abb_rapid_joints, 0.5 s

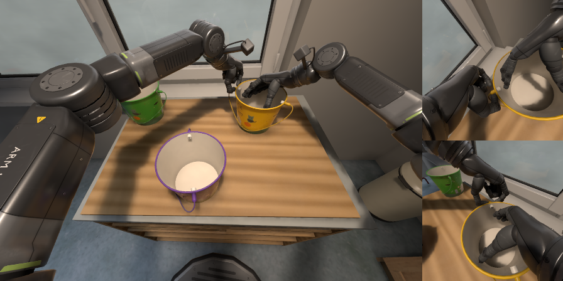R joints 102 28 -76 60 114 -60 2, 682 -63 116, -32 48 -82, 83 55 0, 96, tips 15 -12 122, 21 106 124, 4 107 125, -13 107 121, -28 105 101. L joints 115 13 -94 54 93 -55 22, 738 9 129, -7 -15 -99, -92 39 0, 11, tips 18 -28 106, 17 -65 108, 6 -43 74, -10 -40 66, -21 -39 60. Torso joints 105. Base. Head 9 34. Camera 231 12 460, 61 12 -78, 14 -99 -4
T_ROB_R: MoveAbsJ [101.6,28.0,-76.5,59.9,114.3,-60.3,1.8], vmax, fine, tool0;
T_ROB_R: g_MoveTo 96.0;
T_ROB_R: Set_thumb [14.7,-12.5,122.4];
T_ROB_R: Set_index [20.6,105.8,124.1];
T_ROB_R: Set_middle [4.4,106.7,124.9];
T_ROB_R: Set_ring [-12.5,107.2,121.4];
T_ROB_R: Set_little [-27.6,105.0,101.3];
T_ROB_L: MoveAbsJ [114.8,12.8,-93.6,53.8,92.9,-55.0,22.4], vmax, fine, tool0;
T_ROB_L: g_MoveTo 11.2;
T_ROB_L: Set_thumb [17.8,-28.1,106.3];
T_ROB_L: Set_index [17.4,-65.3,108.0];
T_ROB_L: Set_middle [6.5,-43.4,74.1];
T_ROB_L: Set_ring [-10.1,-40.4,65.9];
T_ROB_L: Set_little [-21.1,-38.9,59.7];
Set_torso [105.3];
Set_base [0.0,0.0,0.0];
Set_head [8.5,34.4];

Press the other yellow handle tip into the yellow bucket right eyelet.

T_ROB_R: MoveAbsJ [107.1,28.9,-74.1,60.4,114.3,-66.1,5.8], vmax, fine, tool0;
T_ROB_R: Set_thumb [14.8,-12.4,122.5];
T_ROB_R: Set_index [20.6,106.0,124.0];
T_ROB_R: Set_middle [4.4,106.9,124.8];
T_ROB_R: Set_ring [-12.6,106.9,121.5];
T_ROB_R: Set_little [-27.7,104.8,101.4];
T_ROB_L: MoveAbsJ [118.6,16.1,-90.6,54.8,94.7,-60.4,20.0], vmax, fine, tool0;
T_ROB_L: g_MoveTo 24.3;
T_ROB_L: Set_thumb [16.8,-19.1,106.3];
T_ROB_L: Set_index [16.4,-74.3,108.0];
T_ROB_L: Set_middle [6.5,-43.3,74.1];
T_ROB_L: Set_ring [-10.2,-40.6,64.9];
T_ROB_L: Set_little [-20.8,-38.6,59.8];
Set_base [0.0,-0.1,0.0];
